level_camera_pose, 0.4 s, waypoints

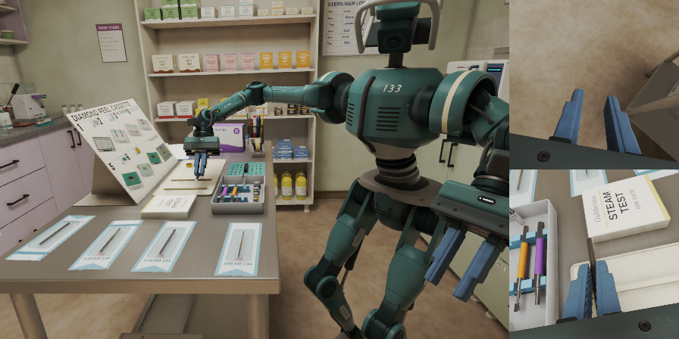R -181 302 890, -3 64 -77, -100 0 4, 7. L 230 258 309, -56 77 -32, -48 1 88, 24. Base. Camera 367, -1 32 95, 100 3 0
R455576472497564423400500504007 L558564327444577468452501588024 B500500500

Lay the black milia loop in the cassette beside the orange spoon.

R479574457498564423400500503000 L557564327
